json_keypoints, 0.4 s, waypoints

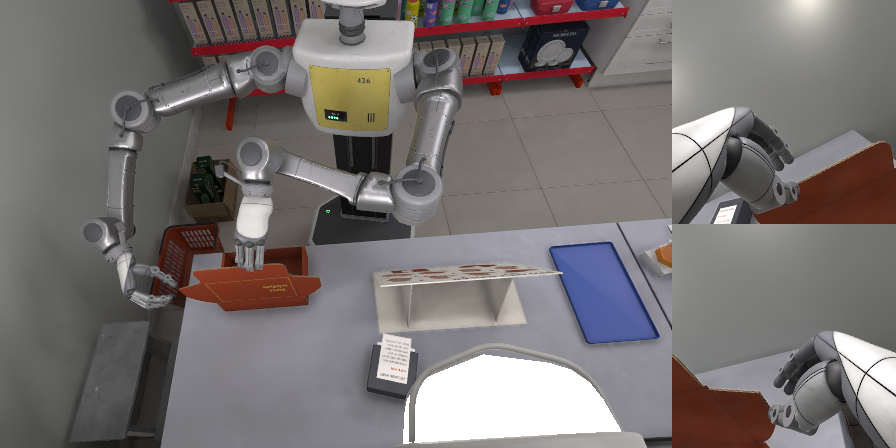R 688 -408 997, -5 84 -55, 100 5 0, 21, tips 15 32 135, 25 70 136, 7 70 136, -11 71 131. L 628 -163 1143, 29 -14 -95, -94 -22 -26, 22, tips 15 -31 134, 24 -70 135, 7 -70 136, -12 -70 131. Base. Camera 952 155 1886, -50 -15 -85, -17 98 -7
{"right": {"points": [693.9, -508.4, 1063.0, 667.6, -409.3, 997.3, 709.1, -407.0, 997.2], "thumb": [15.5, 32.2, 134.5], "index": [25.1, 69.8, 135.5], "middle": [6.6, 70.0, 135.6], "ring": [-11.2, 70.5, 131.4]}, "left": {"points": [592.9, -145.5, 1256.9, 607.9, -167.5, 1138.0, 647.8, -158.1, 1148.8], "thumb": [15.4, -31.2, 134.1], "index": [24.4, -69.8, 135.3], "middle": [6.6, -69.7, 135.5], "ring": [-11.5, -70.5, 131.2]}, "base": [0.0, 0.0, 0.000]}

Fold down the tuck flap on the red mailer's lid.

{"right": {"points": [684.4, -472.0, 1063.4, 663.5, -372.6, 997.7, 694.1, -371.0, 997.6], "thumb": [15.9, 37.4, 133.5], "index": [24.6, 65.3, 135.0], "middle": [6.6, 66.6, 135.0], "ring": [-11.2, 67.5, 131.4]}, "left": {"points": [593.6, -145.8, 1212.2, 612.7, -167.1, 1094.4, 645.0, -159.4, 1103.3], "thumb": [16.0, -40.7, 132.1], "index": [24.3, -64.6, 134.5], "middle": [6.6, -66.0, 134.7], "ring": [-11.5, -68.4, 131.2]}, "base": [0.0, 0.1, 0.000]}
